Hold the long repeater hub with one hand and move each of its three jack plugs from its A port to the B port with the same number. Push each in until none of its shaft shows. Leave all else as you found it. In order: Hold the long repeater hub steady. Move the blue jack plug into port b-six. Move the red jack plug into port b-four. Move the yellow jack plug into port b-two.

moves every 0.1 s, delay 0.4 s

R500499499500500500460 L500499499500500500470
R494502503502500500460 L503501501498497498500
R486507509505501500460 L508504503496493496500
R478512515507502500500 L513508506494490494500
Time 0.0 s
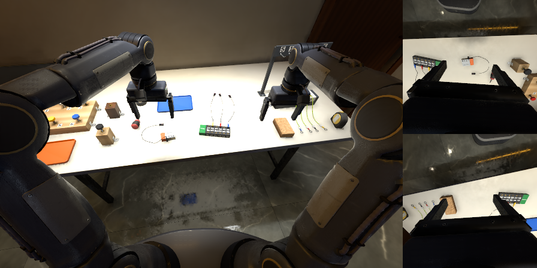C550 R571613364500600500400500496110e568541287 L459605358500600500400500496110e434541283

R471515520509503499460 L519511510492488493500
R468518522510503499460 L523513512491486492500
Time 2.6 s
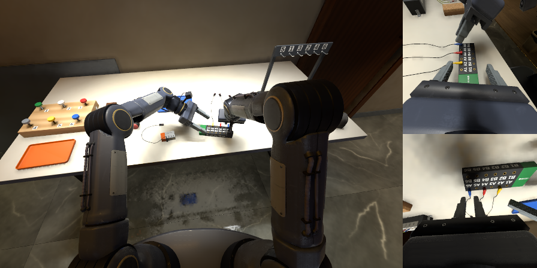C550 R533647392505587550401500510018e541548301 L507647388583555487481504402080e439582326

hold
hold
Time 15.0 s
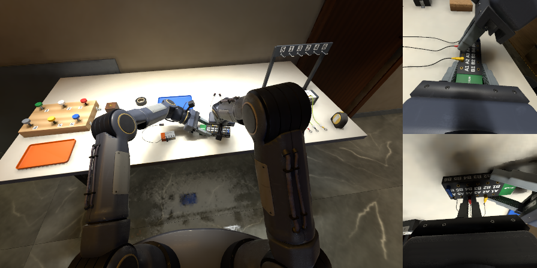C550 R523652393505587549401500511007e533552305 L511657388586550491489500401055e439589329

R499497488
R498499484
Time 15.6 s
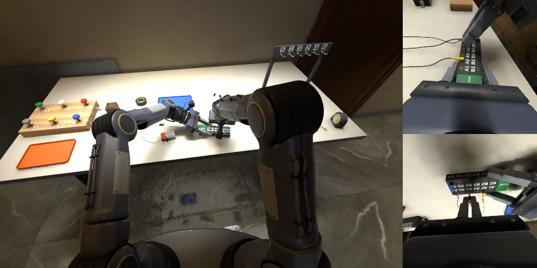C550 R523647390505587550401500510007e534549301 L511657389586550491489500401055e439589329

hold
hold
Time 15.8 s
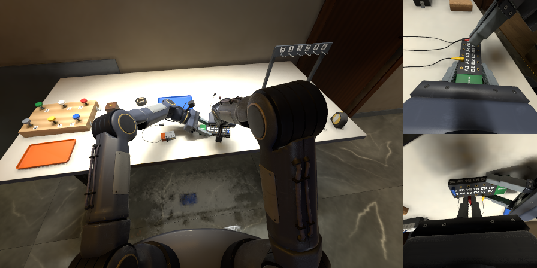C550 R522648386505587550401500510007e533547299 L511657389586550491489500401055e440589329

hold
R500503500
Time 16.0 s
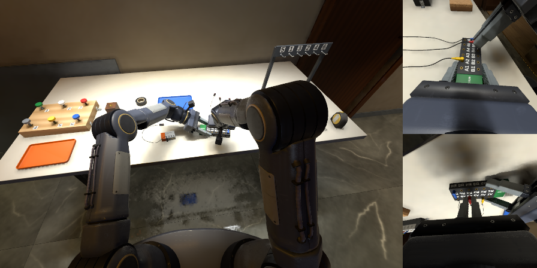C550 R522648384505587550401500511007e532547297 L511657389586550491489500401055e440589329

R500506500
R501508499
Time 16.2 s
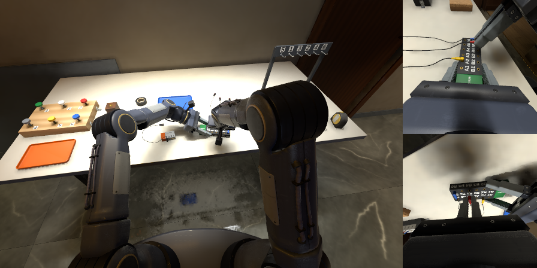C550 R522648384505587550401500511007e532547297 L511657389586550491489500401055e440590329

R501509499
R500509499
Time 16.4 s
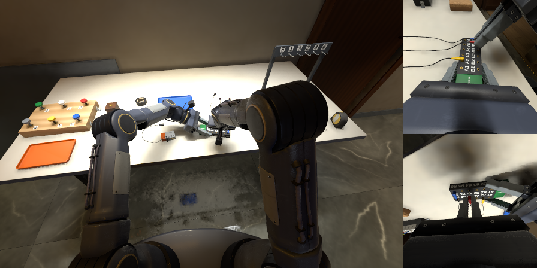C550 R522649384505587550401500511007e532547297 L511657389586550491489500401055e440589329

R500509498
R500508498
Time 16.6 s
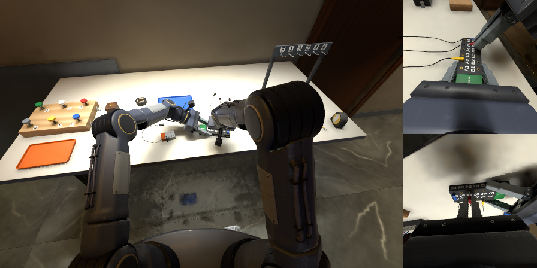C550 R522650385505587550401500511007e531547298 L511657389586550491489500401055e440589329

R500508498
R500508498
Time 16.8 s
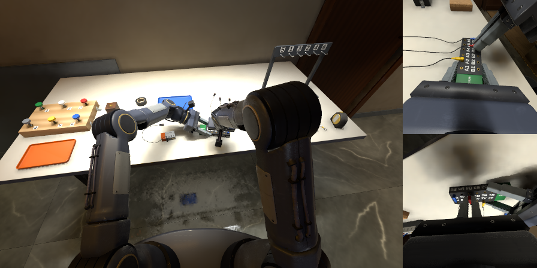C550 R522652385505586550401500511007e531548299 L511657389586550491489500401055e440590329

R500509498
R500510498
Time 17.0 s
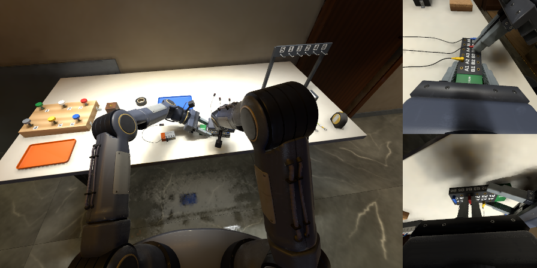C550 R522652385505586551401500511007e530548299 L511657389586550491489500401055e440590329

R500508498
hold
